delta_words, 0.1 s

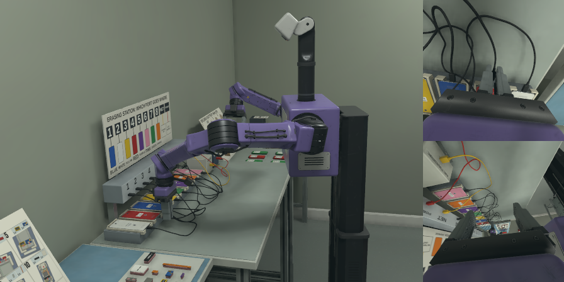R 85 451 2032, -17 82 -54, 96 0 -29, 84. L -193 636 1446, 1 100 0, -29 0 -96, 11. Base. Camera 691, -1 24 97, 100 5 0

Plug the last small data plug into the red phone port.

R right 1 L left 4 down 2 away 2 tipaway 0 close 11 B500500500
